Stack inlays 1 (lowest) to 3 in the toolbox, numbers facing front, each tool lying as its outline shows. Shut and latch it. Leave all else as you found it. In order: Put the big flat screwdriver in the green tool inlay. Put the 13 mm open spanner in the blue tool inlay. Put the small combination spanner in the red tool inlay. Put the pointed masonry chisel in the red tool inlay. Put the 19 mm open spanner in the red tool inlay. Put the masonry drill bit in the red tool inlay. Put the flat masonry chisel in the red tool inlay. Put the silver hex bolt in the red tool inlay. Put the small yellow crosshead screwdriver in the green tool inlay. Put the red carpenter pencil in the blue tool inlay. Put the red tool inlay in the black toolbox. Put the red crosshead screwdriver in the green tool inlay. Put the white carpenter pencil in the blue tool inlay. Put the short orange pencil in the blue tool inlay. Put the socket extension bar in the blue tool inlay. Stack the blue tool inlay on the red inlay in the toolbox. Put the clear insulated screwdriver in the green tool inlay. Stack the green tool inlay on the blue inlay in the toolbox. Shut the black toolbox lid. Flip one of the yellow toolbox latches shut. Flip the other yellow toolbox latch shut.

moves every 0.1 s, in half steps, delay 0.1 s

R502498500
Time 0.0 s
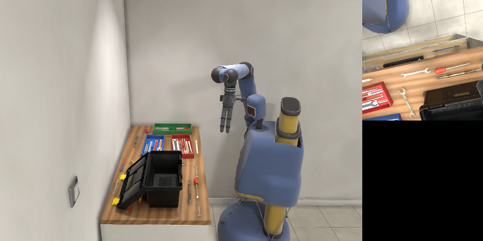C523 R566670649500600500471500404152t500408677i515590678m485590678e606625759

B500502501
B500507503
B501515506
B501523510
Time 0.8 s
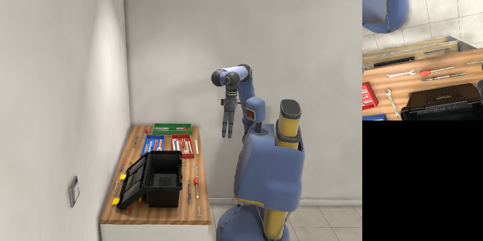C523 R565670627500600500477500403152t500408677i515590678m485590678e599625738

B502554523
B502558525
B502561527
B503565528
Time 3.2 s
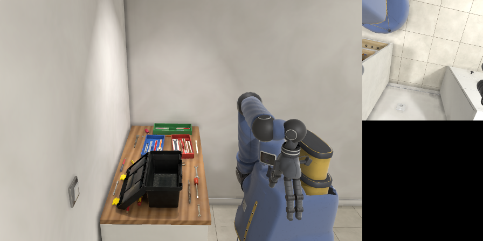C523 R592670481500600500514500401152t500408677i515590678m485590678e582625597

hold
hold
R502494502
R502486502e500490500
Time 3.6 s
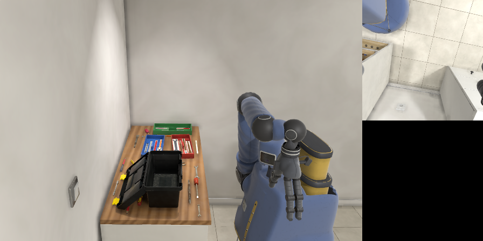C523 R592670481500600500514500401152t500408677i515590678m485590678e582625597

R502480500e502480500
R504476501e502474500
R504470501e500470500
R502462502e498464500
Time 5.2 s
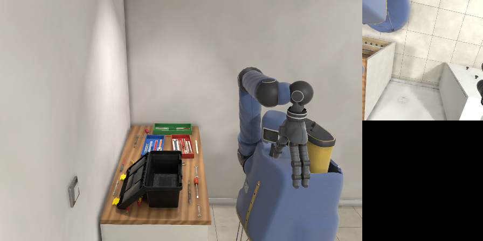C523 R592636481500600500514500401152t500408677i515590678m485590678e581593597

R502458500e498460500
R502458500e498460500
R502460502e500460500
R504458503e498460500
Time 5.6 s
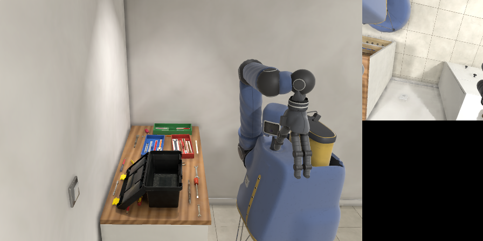C523 R592627481500600500514500401152t500408677i515590678m485590678e581584597

R504456501e498460500
R502460500e500460500
R502462502e500460500
R502456502e498460500
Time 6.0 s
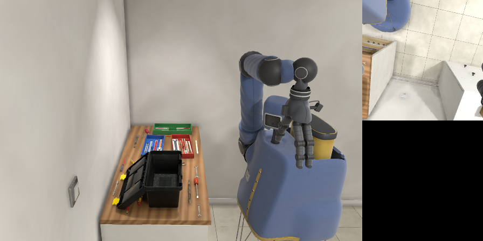C523 R592619481500600500514500401152t500408677i515590678m485590678e581575597

R502456500e498460500
R504460501e500460500
R504460501e500460500
R502456502e498460500
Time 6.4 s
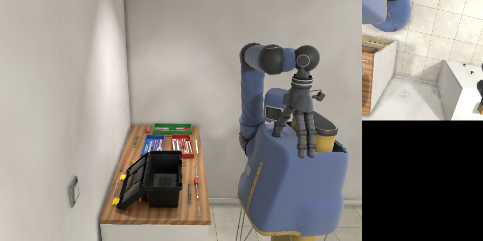C523 R592609481500600500514500401152t500408677i515590678m485590678e581566597

R502458502e498460500
R502458500e498460500
R504458501e498460500
R504460503e500460500
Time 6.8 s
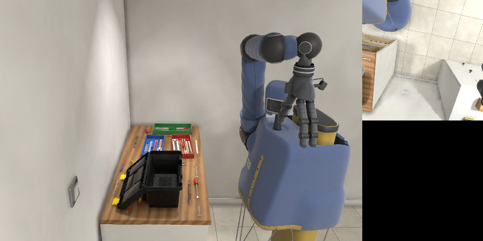C523 R592600481500600500514500401152t500408677i515590678m485590678e581557597

R502460502e500460500
R502458500e500460500
R504456501e498460500
R504458503e498460500
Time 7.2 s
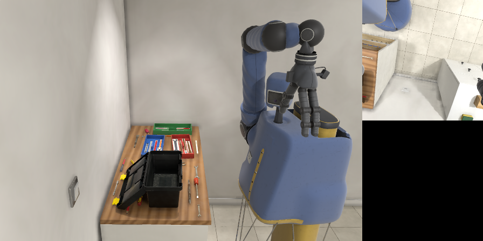C523 R592591481500600500514500401152t500408677i515590678m485590678e581548597

R502460502e500460500
R502458500e498462500
R504458501e498462500
R504460503e498462500
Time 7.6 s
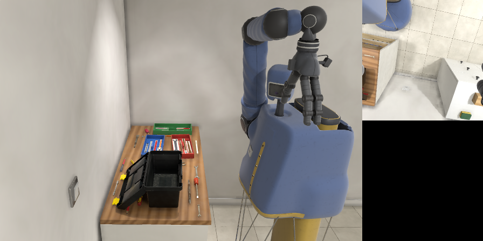C523 R592582481500600500514500401152t500408677i515590678m485590678e581539597

R504460503e500460500
R502460500e500460500
R502464500e502460498
R504470501e508458499
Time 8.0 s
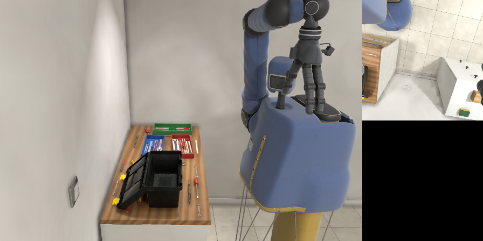C523 R592574481500600500514500401152t500408677i515590678m485590678e581530597

R504476503e508468501
R504482503e500482500
R502488502e496494499
hold
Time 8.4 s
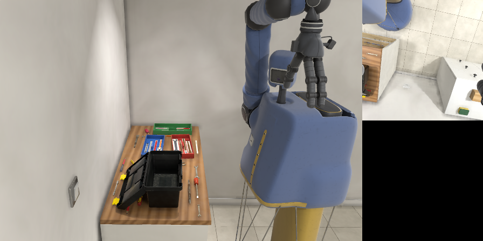C523 R592571481500600500514500401152t500408677i515590678m485590678e583526597

hold
hold
hold
R504494501
R504488501e498490500
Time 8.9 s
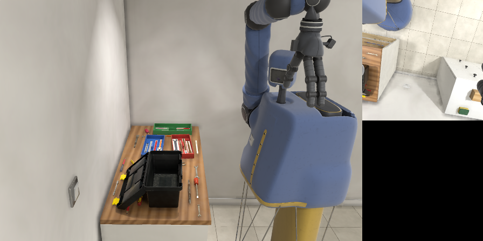C523 R592570481500600500514500401152t500408677i515590678m485590678e582525597

R504480501e500478500
R504470503e502470500
R504464503e500464500
R502456502e496460499
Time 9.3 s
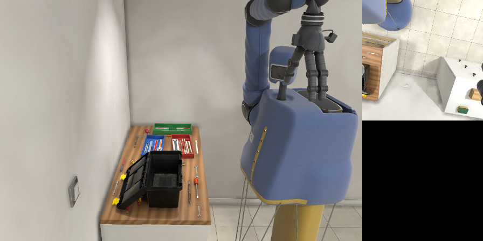C523 R592564481500600500514500401152t500408677i515590678m485590678e582519597

R502448500e490460498
R504448501e490462498
R504452501e494462499
R502456502e496462499
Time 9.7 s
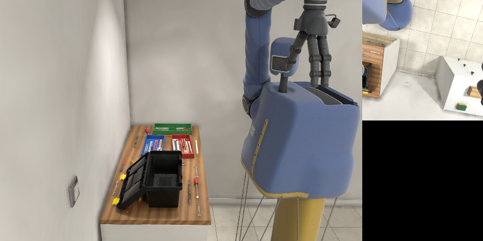C523 R592553481500600500514500401152t500408677i515590678m485590678e581510597

R504460503e500460500
R504460503e500460500
R504458501e498460500
R502460500e498460500
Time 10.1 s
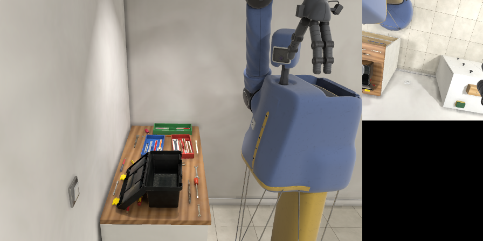C523 R592545481500600500514500401152t500408677i515590678m485590678e581504597

R502458502e498460500
R504458503e500460500
R504456503e498460500
R504458501e498460500
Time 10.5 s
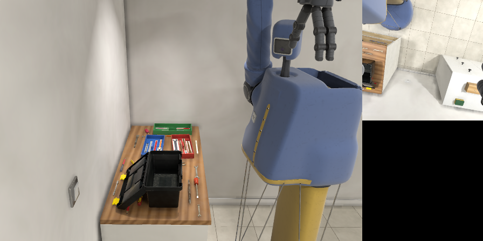C523 R592536481500600500514500401152t500408677i515590678m485590678e581495597

R502458500e498460500
R502460502e500460500
R504458503e498460500
R504458501e498460500
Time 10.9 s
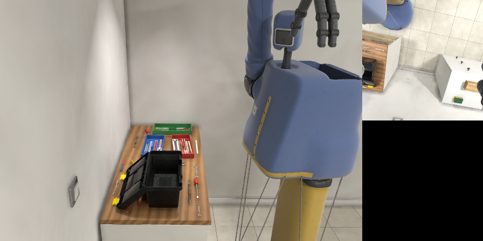C523 R592526481500600500514500401152t500408677i515590678m485590678e581483597

R504458501e498460500
R504458503e498460500
R504456503e498460500
R504460503e500460500
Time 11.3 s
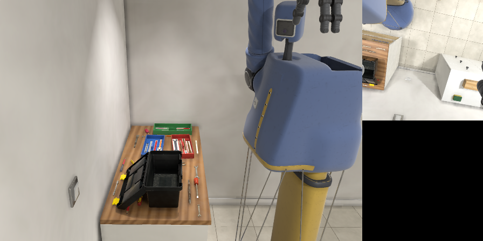C523 R592517481500600500514500401152t500408677i515590678m485590678e581474597

R504460501e500460500
R504458501e498460500
R502460502e498460500
R502462502e502460500
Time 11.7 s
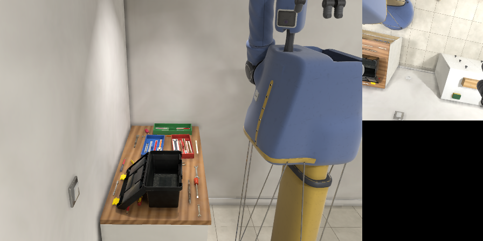C523 R592508481500600500514500401152t500408677i515590678m485590678e581465597

R504466503e506460501
R506474501e508464499
R506484501e504478499
R504492503
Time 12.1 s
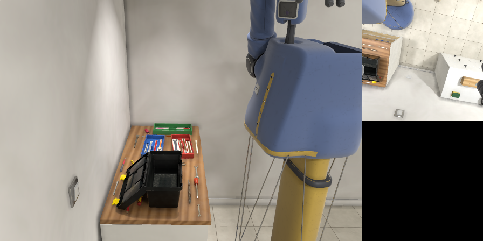C523 R592503481500600500514500401152t500408677i515590678m485590678e583458597

hold
hold
hold
hold
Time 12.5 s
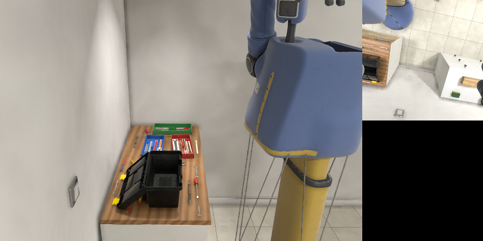C523 R592503481500600500514500401152t500408677i515590678m485590678e582458597

hold
hold
R502498502500504500500
R497498504500510498500
R495496505501514496500
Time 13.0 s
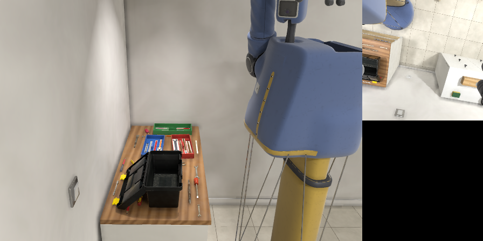C523 R592503481500600500512500401152t500408677i515590678m485590678e582458598

R493496507499516496500
R492496509499520494500
R492496511501526492500
R488498510501530492500
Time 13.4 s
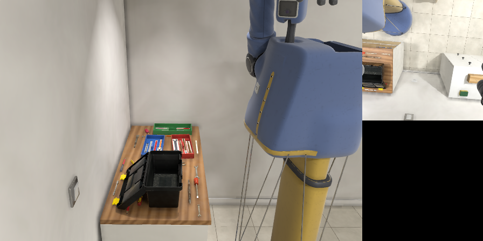C523 R590503482505600500497500400152t500408677i515590678m485590678e579457601

R484498511501534492500
R482496513502538490500
R480498513502542488500
R476498512504546489500e467500525
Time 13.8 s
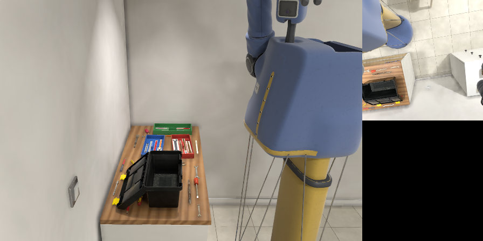C523 R585503484512599499469503405152t500408677i515590678m485590678e574456606

R471500513504550489500e467500527
R469502515504554487500
R465502514507556485500
R461504516509560485500
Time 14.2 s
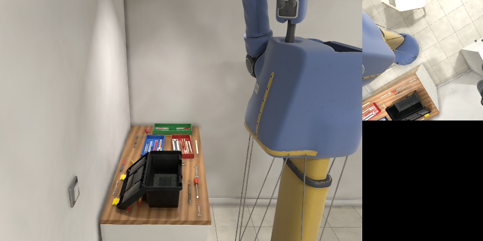C523 R579503487520598497439510421152t500408677i515590678m485590678e568456611

R457506515511562486500
R455510517511564484500
R451512516511568482500
R446514517513570482500
